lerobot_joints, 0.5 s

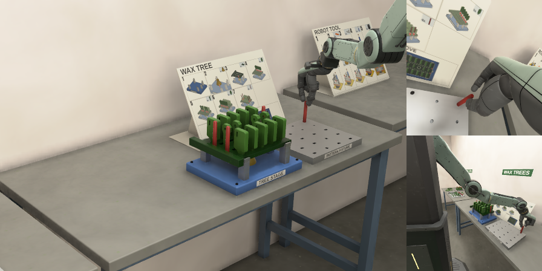R joints 94 35 45 9 -42 -13, 67 -726 89, 1 -4 -100, 8 -100 4, 10, tips 19 36 148, 21 77 150, 8 53 89, -13 48 79. Torso joints 824. Base. Camera 1071 1332 863, -26 -89 -38, -96 28 2
{"j1.pos": 94.2, "j2.pos": 35.4, "j3.pos": 45.4, "j4.pos": 8.8, "j5.pos": -41.9, "j6.pos": -13.3, "grip.pos": 9, "thumb_x.pos": 19.1, "thumb_y.pos": 35.8, "thumb_z.pos": 148.2, "index_x.pos": 20.6, "index_y.pos": 76.9, "index_z.pos": 150.0, "middle_x.pos": 8.2, "middle_y.pos": 52.6, "middle_z.pos": 89.2, "ring_x.pos": -13.3, "ring_y.pos": 48.2, "ring_z.pos": 79.5, "t1.pos": 823.8, "forward.pos": 0.0, "left.pos": 0.0, "turn_left.pos": 0.0}

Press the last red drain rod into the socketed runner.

{"j1.pos": 94.1, "j2.pos": 36.1, "j3.pos": 41.6, "j4.pos": 9.1, "j5.pos": -38.4, "j6.pos": -13.9, "grip.pos": 9, "thumb_x.pos": 19.2, "thumb_y.pos": 35.8, "thumb_z.pos": 148.2, "index_x.pos": 20.5, "index_y.pos": 76.8, "index_z.pos": 149.9, "middle_x.pos": 8.2, "middle_y.pos": 52.9, "middle_z.pos": 89.0, "ring_x.pos": -13.3, "ring_y.pos": 48.1, "ring_z.pos": 79.5, "t1.pos": 823.8, "forward.pos": -0.2, "left.pos": 0.1, "turn_left.pos": 0.0}
